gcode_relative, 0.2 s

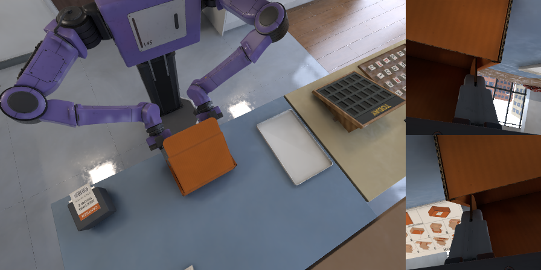R 521 -177 111, 88 -2 -47, 4 100 5, 2. L 522 45 113, 88 1 -47, -4 100 -6, 2. Base. Camera 726 -174 835, -31 21 -93, 48 88 4

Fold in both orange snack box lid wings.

T1 G91 G1 X6.3 Y-0.2 Z15.4 A0.1 B7.2 C0.1 S0.0
T2 G91 G1 X6.1 Y-0.1 Z15.9 A0.3 B7.5 C-0.1 S0.0
